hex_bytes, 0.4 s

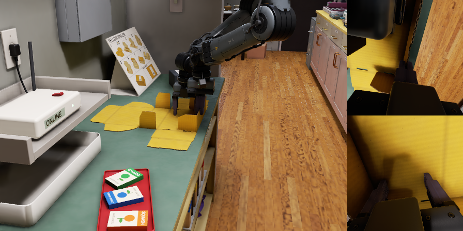R 50 534 1426, 0 100 0, -98 0 21, 76. L 100 486 1318, -1 100 0, 98 1 -22, 3. Base. Camera 1350, 0 36 93, 100 0 0

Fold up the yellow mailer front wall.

739BA86B9800800800000800807827800800800FFF800800800
